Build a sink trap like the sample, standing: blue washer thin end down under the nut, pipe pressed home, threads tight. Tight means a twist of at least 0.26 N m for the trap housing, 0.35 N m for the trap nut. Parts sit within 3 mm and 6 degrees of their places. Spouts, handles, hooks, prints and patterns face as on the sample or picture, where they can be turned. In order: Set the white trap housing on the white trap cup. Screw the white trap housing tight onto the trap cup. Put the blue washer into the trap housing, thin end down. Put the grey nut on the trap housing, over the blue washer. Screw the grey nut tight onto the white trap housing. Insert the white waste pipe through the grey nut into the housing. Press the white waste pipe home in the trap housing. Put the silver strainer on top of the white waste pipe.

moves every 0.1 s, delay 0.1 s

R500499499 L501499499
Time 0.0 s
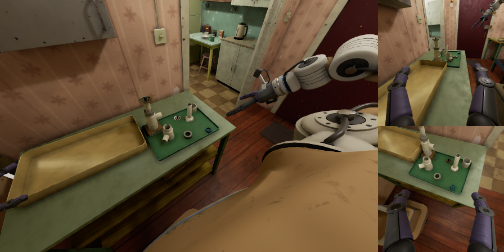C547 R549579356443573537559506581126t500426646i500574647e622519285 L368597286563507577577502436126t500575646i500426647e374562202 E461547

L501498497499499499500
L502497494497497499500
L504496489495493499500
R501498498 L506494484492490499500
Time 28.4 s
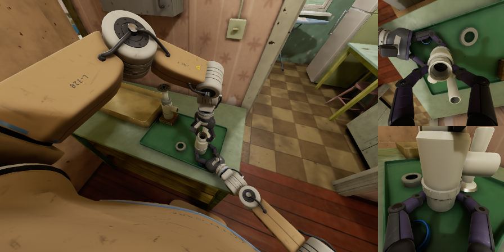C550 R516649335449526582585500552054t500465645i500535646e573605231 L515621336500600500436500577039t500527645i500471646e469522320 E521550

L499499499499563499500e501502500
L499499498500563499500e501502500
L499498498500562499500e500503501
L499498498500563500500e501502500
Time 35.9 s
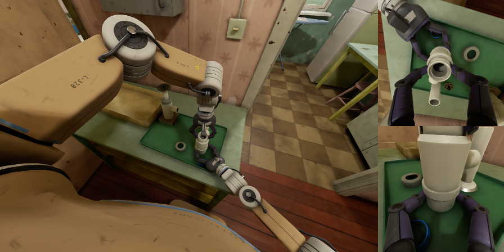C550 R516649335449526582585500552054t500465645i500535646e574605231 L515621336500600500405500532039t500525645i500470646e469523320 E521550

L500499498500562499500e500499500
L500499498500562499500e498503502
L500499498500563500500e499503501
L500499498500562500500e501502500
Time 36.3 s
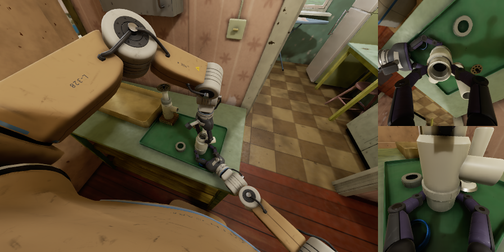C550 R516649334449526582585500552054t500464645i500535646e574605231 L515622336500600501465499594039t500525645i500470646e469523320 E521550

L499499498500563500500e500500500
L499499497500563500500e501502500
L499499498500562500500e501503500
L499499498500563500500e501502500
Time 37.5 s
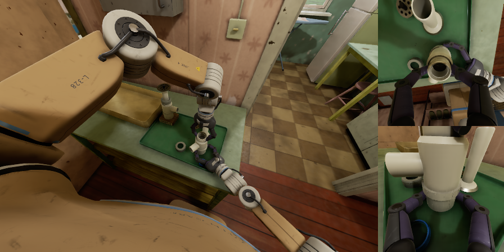C550 R516649335449526582585500552054t500464645i500535646e573605231 L515622336500600500574500433039t500525645i500470646e469523320 E521550

L499498498501563500500
L499498499500563500500
L499498499500558500500t500474489i500540483
L499498499500538500500t500491498i500515497
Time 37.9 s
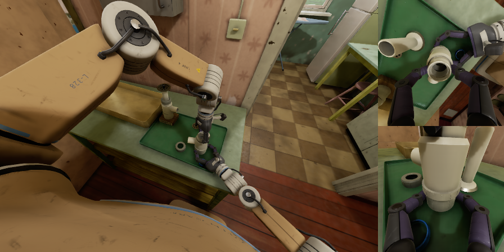C550 R516649335449526582585500552054t500464645i500535646e573605231 L515622336500600500497500400039t500525645i500470646e471519318 E521550

L499498499500516500500t500501500i500499500
Lt500503500i500497500
Lt500505500i500495500
Lt500509500i500494500
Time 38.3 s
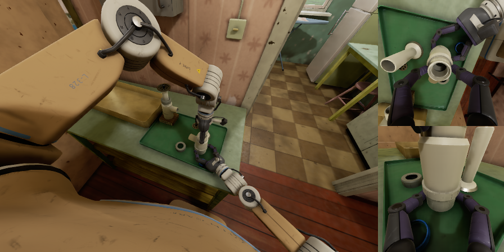C550 R516649335449526582585500552054t500464645i500535646e573605231 L515622336500600500483500401046t500529645i500466646e472518318 E521550

Li500496500
Li500499500
L500499499500496500500i500501500
L500499499500476500500
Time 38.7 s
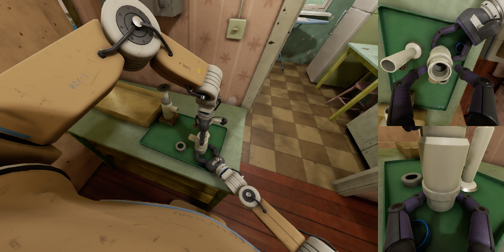C550 R516649335449526582585500552054t500464645i500535646e573605231 L515622336500600500485500401056t500536646i500463647e472518318 E521550

L499499499500453500500
L498499499500440500500i500501500
L499499499500437500500
L499498499500438500500
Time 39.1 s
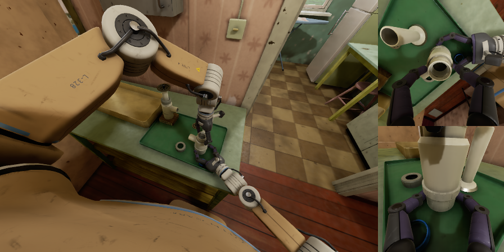C550 R516649335449526582585500552054t500464645i500535646e573605231 L515622336500600500556500417056t500536646i500464647e469523320 E521550

L499498499500437500500
L499499499500438500500
L499499499500437500500
L500499499500438500500
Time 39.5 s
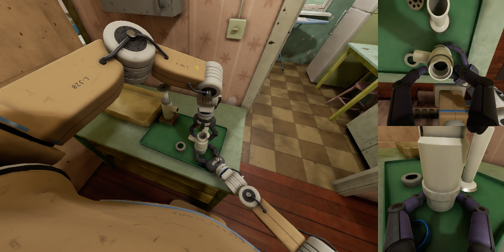C550 R516649335449526582585500552054t500464645i500535646e573605231 L515622336501600500600499492056t500536646i500464647e467528322 E521550

L500499499500438500500
L499499498500437500500e500507501
L499499498500437500500e501502500
L499498499500437500500e502502498
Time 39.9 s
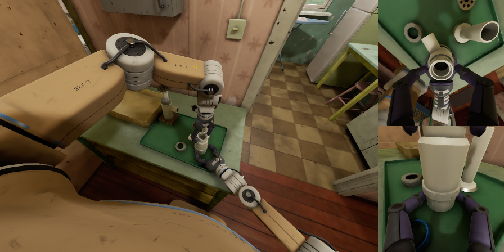C550 R516649335449526582585500552054t500464645i500535646e573605231 L515622336501600500570499572056t500536646i500464647e466531323 E521550

L499499499499437500500e502501499
L499499499499437500500e502501499
L499499498500437500500e502501498
L500498498500437500500e502500499
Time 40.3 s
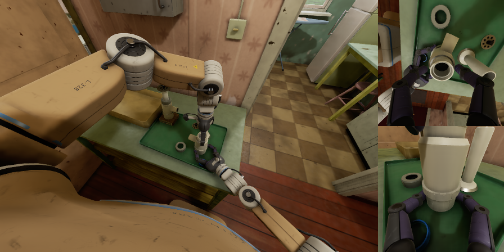C550 R516649335449526582585500552054t500464645i500535646e573605231 L515622336501600500489500599056t500536646i500464647e467531323 E521550

L500498499500437500500e503500498
L499499499499436500500e502500499
L499499499499436500500e501502501
L499498499500438500500e501501500
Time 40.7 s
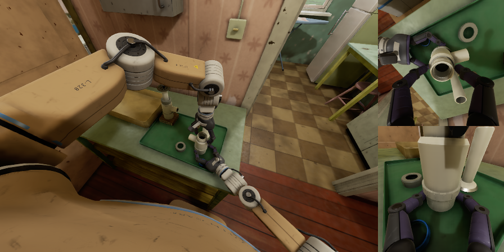C550 R516649335449526582585500552054t500464645i500535646e573605231 L515622336500600500415501553056t500536646i500464647e467531323 E521550

L499499499500437500500e501500500
L499499499500437500500e501501500
L499499499500437500500e501503500
L499498498500437500500e501503499
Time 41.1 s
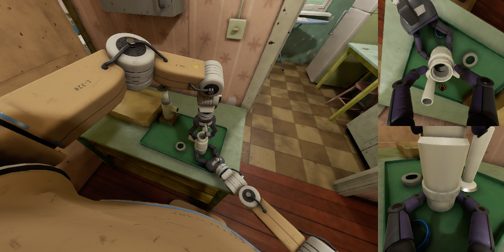C550 R516649335449526582585500552054t500464645i500535646e573605231 L515622336500600500405500468056t500536646i500464647e467532323 E521550

L500498498500438500500
L500498499500438499500e500503501
Re500501501 L499500499500442500500t500495501i500505500
L499499499500463500500e502502501
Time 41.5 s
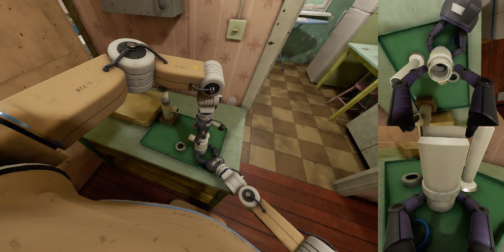C550 R516650335449526582585500552054t500464645i500535646e573605232 L515622336500600500463500407054t500536646i500465647e466534323 E521550

L499500498500484500500i500505500
Lt500495500i500505500
Lt500494500i500505500
Lt500494500i500501500
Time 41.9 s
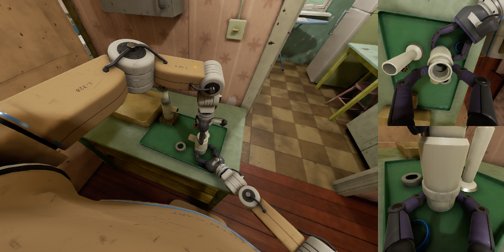C550 R516650335449526582585500552054t500464645i500535646e573605231 L515622336500600500477500403043t500529646i500469647e466534323 E521550

Lt500499500i500502500
Lt500487496i500521494
Lt500474489i500540483
Lt500465483i500551472
Li500549473
Lt500466484i500550473
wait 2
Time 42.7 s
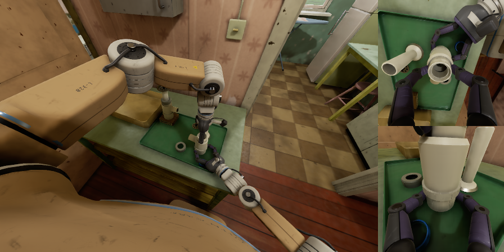C550 R516650335449526582585500552054t500464645i500535646e573605231 L515623336500600500476500403038t500526645i500471646e466534323 E521550

L499497499500524500500
L499497499500548500500
L500497499500560500500
L500498499500560500500e505487496
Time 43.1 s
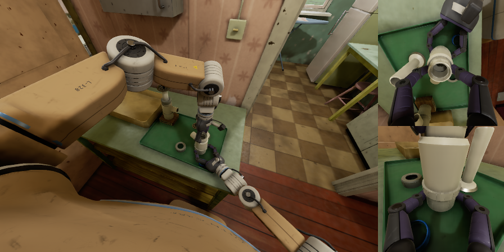C550 R516650335449526582585500552054t500464645i500535646e573605231 L515623336500600500430500428038t500526645i500471646e467531323 E521550

L500498499500561500500
L499498499500562500500
L500497498500561500500
L500498499500561500500e507487494
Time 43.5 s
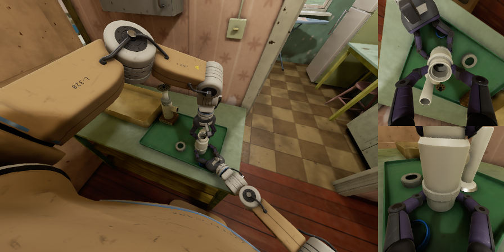C550 R516649335449526582585501552054t500464645i500535646e573605231 L515622336500600500400500506038t500526645i500471646e468526321 E521550

L500498499500562500500e506490495
L499498498500561500500e503498498
L499498498500560499500
L499498499500562499500e500500500
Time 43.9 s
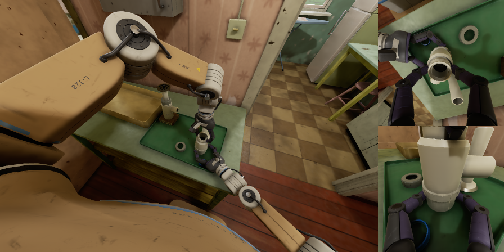C550 R516649335449526582585500552054t500464645i500535646e573605231 L515622336500600500440500580038t500526645i500471646e469523320 E521550

L500498499500562500500e501502500
L500498498500561500500e502505500
L499498498500561500500e501503500
L499498498500559500500
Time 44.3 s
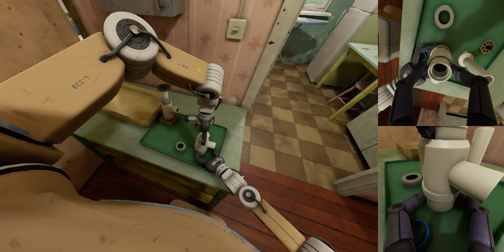C550 R515649334449526582585500552054t500464645i500535646e573605231 L515622336500600500521500598038t500526645i500471646e469523320 E521550

L499498499499545500500e500500500
L499498498499528500500
L499498499500519500500
L498498499500517500500e500500500
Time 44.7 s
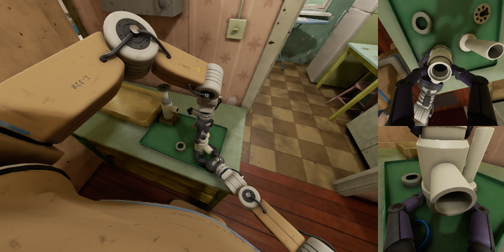C550 R516649335450526583585500552054t500464646i500534645e573605231 L515622336500600500565500576038t500526645i500471646e470523320 E521550

L499498498500513500500
Ri500450476 L499498499500509500500
L499498499500507500500e500505501
L499498499500507500500
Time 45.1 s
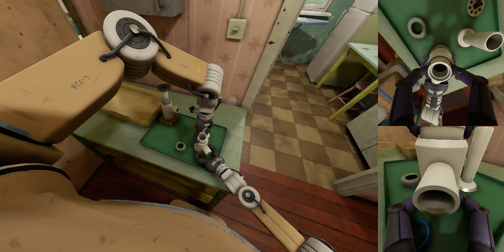C550 R516649335450526583586500551054t500463646i500533645e573605231 L515622336500600500574500567038t500526645i500471646e469523321 E521550

R500499499500500500500 L499499499500500500500
Ri500452478
R499498499
hold
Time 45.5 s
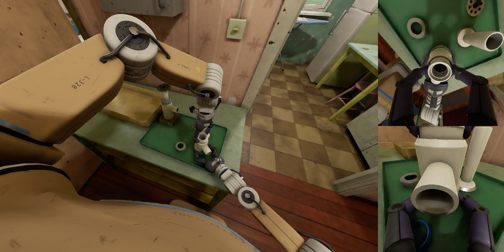C550 R516649335451526583586500550054t500463646i500533645e572605231 L515622336500600500574500568038t500526645i500471646e469524321 E521550

hold
Rt500535488i500456481 Lt500469486i500547476
Rt500517497i500478495 Lt500486495i500523493
Rt500499500i500500501 Lt500501500i500500501
Rt500497500i500502500 Lt500503500i500498500
Rt500496500i500503500 Lt500504500i500496500
Rt500489500i500512501 Lt500514500i500488499
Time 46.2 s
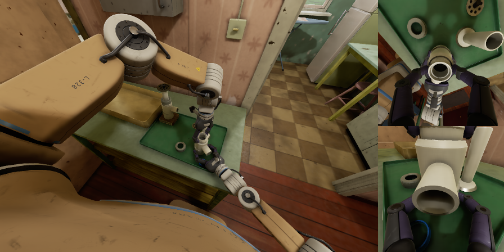C550 R516649335451526583586500551060t500459646i500536645e573605231 L515622336500600500574500567045t500529646i500468647e469524321 E521550

Ri500514501 Lt500515500i500487500
R500499499t500495500i500510501 Lt500510500i500492500
Ri500503500 Lt500503500i500498500
Lt500499500
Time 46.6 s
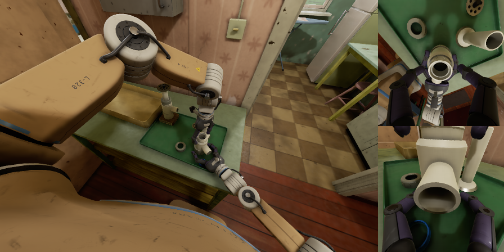C550 R516649335450526583586500551079t500452646i500547646e573605231 L515622336500600500574500567067t500542646i500458647e469524321 E521550

R500498499
R503496494 Li500501500
R507494487
R514489476501498501500
R519481468503496501500
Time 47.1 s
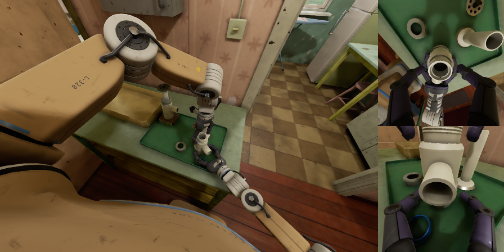C550 R518647330449525582585500552079t500452646i500547646e578606226 L515622336500600500574500567066t500541646i500459647e469524321 E521550

R523472462505494502500
R522465462506491504500 L500498499
R524460464506489504500 L499493499501495497500e494494502
R526456468505487503500 L499487498501488493500
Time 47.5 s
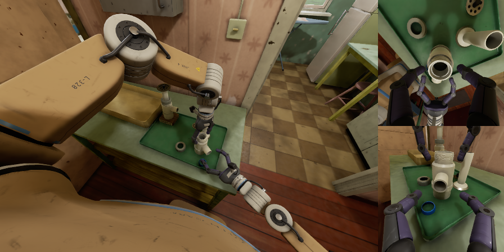C550 R528634315440518578579500561079t500452646i500547646e594603212 L515622336501600500573499568066t500541646i500459647e468523321 E521550

R527454477502487500500e550470494 L503483494500477486500
R531452484499486496500 L509482489498468480500t500498500i500502500
R532455494495487493500 L517488484495461476500t500495500i500505500
R533458502492487490500 L523496479492459474500t500498500i500503500
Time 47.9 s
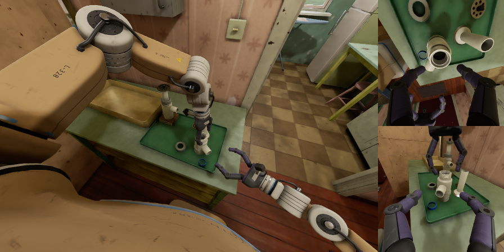C550 R540617307428522566567498574079t500452646i500547646e614589211 L520616332525597503537487592063t500540646i500460647e453523328 E521550

R532461507490488488500 L524501477489456474500t500489499i500517498
R531463510490489488500 L521502478485454474500t500498500i500503500e477535507
R525469509491491490500 L517501480481453474500i500500501e478537505
R520475507493493492500 L513499482478453473500i500494501e478539502
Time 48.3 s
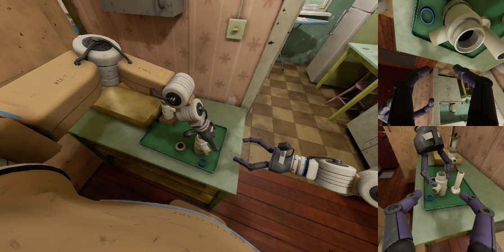C550 R552603310424542551555498583079t500452646i500547646e625573222 L530616323554583512472505596051t500535646i500467646e443537331 E521550

R510485503495496495500 L509498485476455474500e479541499
R504492501 L506498487474457475500e481541496
L503499489472459477500e483541493
R499498500 L501500490472460478500e486540491
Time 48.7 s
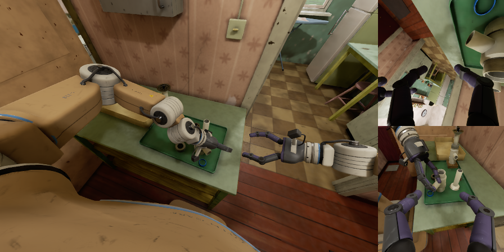C550 R556600311425547546552500585079t500452646i500547646e626569226 L533616318569568523432551553055t500536646i500464647e436553329 E521550

L499500492472461479500e489538488
L497501493472461480500e491539486
L494502494472462480500e492536484
L493503494472462480500e494535483
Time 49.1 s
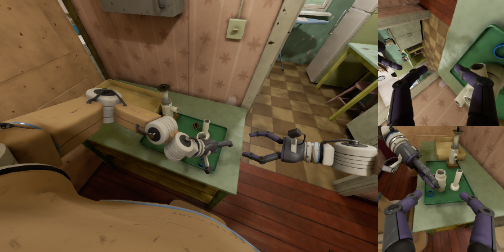C550 R555600311425547546552500585079t500452646i500547646e626569227 L533616316571560536439579488056t500536646i500464647e432568324 E521550

L491504494473463481500e499526486
L490507493472462480500
L487510493472462481500
R499499499 L485513494472461481500
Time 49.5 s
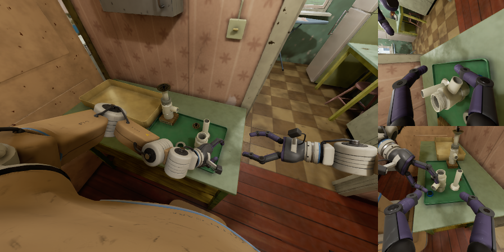C550 R555599311425547546552500585079t500452646i500547646e626569227 L528620314563560548482572433056t500536646i500464647e436574321 E521550

L483515493472461483500
L481518492472460484500
L478523489473458485500
L477525489474455486500
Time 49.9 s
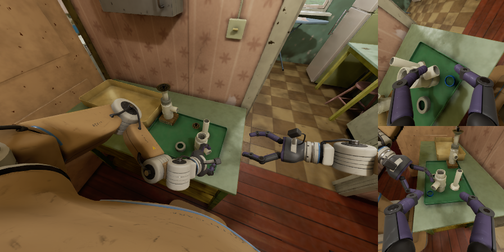C550 R555599311425547546552500585079t500452646i500547646e626569227 L520629311548569554540538417056t500536646i500464647e447573320 E521550

L481526492476455487500
L485527496479455488500
L490524501484461490500
L496517504490471492500
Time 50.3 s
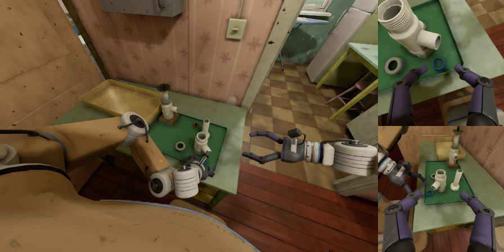C550 R555599311425547546552500585079t500452646i500547646e626569227 L514640310526579555587505450056t500536646i500464647e450583312 E521550

L498509504495483496500
hold
hold
hold
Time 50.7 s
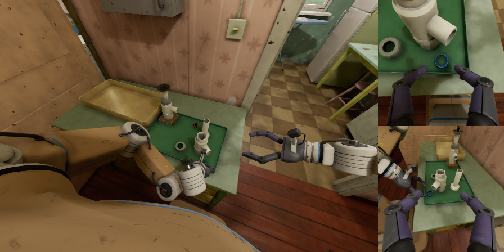C550 R555599311425547546552500585079t500452646i500547646e626569227 L513643311521581555593500464056t500536646i500464647e450586309 E521550

hold
L499499499
R497499499
hold
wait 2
